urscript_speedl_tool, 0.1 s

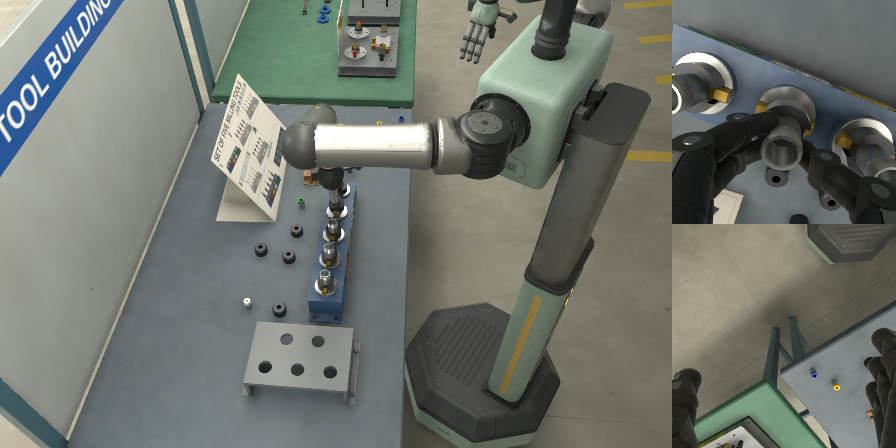R 399 983 1566, 0 100 0, -59 0 -81, 126, tips 0 -75 145, 23 74 147, 0 74 147, -23 74 147. L -65 1208 1148, 3 100 7, 18 6 -98, 16, tips 0 16 144, 23 -13 145, 0 -18 146, -23 -78 145. Base. Camera 1346, -4 75 66, 100 5 0

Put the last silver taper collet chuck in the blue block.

speedl(in_tool([0.000, 0.000, 0.000, 0.00, 0.00, 0.00]), a=5) # right
rq_move(0) # right
set_thumb([0.000, 0.000, 0.000]) # right
set_index([0.000, 0.000, 0.000]) # right
set_middle([0.000, 0.000, 0.000]) # right
set_ring([0.000, 0.000, 0.000]) # right
speedl(in_tool([0.003, -0.001, 0.015, 0.00, 0.00, 0.00]), a=5) # left
rq_move(252) # left
set_thumb([0.000, 0.000, 0.000]) # left
set_index([0.000, 0.000, 0.000]) # left
set_middle([0.000, 0.000, 0.000]) # left
set_ring([0.000, 0.000, 0.000]) # left
set_base([0.000, 0.000, 0.00])
